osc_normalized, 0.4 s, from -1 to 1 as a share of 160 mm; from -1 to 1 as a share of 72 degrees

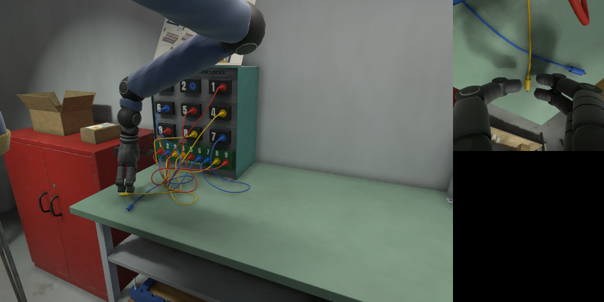R 605 82 33, -6 9 -99, -85 -52 0, 22, tips 0 -23 158, 15 22 160, -15 21 160. Base. Camera -42 -608 464, 86 40 -31, 42 -91 1

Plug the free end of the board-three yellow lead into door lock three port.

[0.002, -0.008, -0.146, 0.000, 0.000, 0.000, 0.85, 0.000, 0.034, 0.000, 0.000, -0.041, 0.001, 0.000, -0.044, -0.001, 0.000, 0.000, 0.000]
